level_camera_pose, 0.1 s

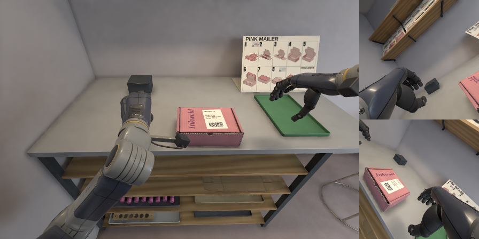R 308 264 392, -11 96 24, -41 -26 87, 68, tips 15 5 124, 21 88 125, 4 88 125, -13 89 122, -28 90 109. L -101 287 408, -9 65 76, 7 76 -64, 26, tips 15 -26 124, 21 -67 125, 4 -67 125, -13 -68 121, -27 -70 109. Base. Head -1 38. Camera 1304, 0 62 78, 100 0 0
R577566348489596524459474587068t500500500i500500500m500500500r500500500l500500500 L475572352491565576507576436026t500500500i500500500m500500500r500500500l500500500 B500500500 E500500

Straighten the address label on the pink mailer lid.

done
